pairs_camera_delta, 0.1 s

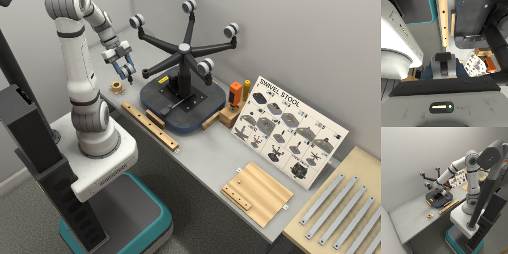R -259 -222 1432, 40 82 40, 71 -56 43, 46. Base. Camera 1965, 0 -62 -79

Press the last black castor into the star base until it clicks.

position x=+8 y=-48 z=-46 rotation rx=+0.0 ry=+0.1 rz=-0.1 grip=-9 | base forward=+0 left=+0 turn_left=+0.0
